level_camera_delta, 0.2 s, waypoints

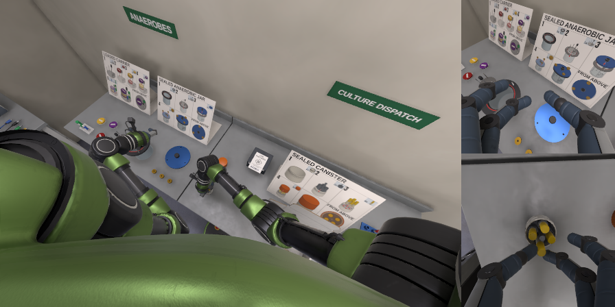R -123 899 234, 3 100 5, 47 -6 88, 23, tips 0 -9 144, 12 49 146, -12 13 145. L -386 641 438, -16 62 77, 99 10 13, 33, tips 0 17 145, 12 -49 146, -12 -16 147. Base. Camera 1789, 0 89 45, 100 0 0

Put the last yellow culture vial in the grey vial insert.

R500514500500500500485t500504498i500500500m500494498 L500500500500500500499t500499500i500500500m500501500
